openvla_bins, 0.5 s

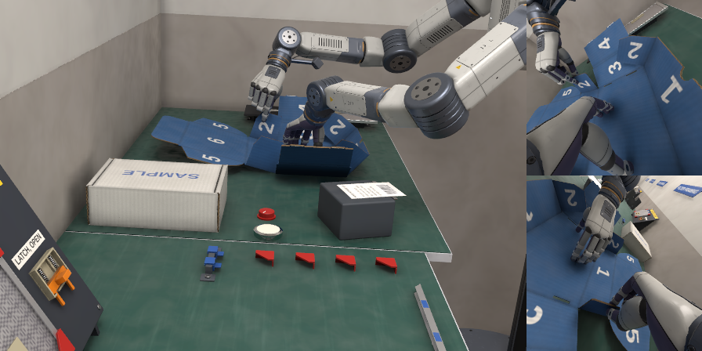R 3 -158 1793, -26 91 32, -23 26 -94, 0, tips 15 38 124, 17 50 125, 6 44 69, -10 40 62, -21 40 56. L 112 -42 1666, -6 94 35, 33 35 -88, 96, tips 16 8 122, 21 -106 124, 6 -107 125, -13 -107 122, -28 -104 102. Camera 520, 5 -94 -33

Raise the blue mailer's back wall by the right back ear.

171 135 127 117 153 156 0 128 128 128 128 128 128 128 128 125 128 129 125 127 129 126 128 128 128 128 128 128 255 128 128 128 128 128 128 128 128 128 128 128 128 128 128 128
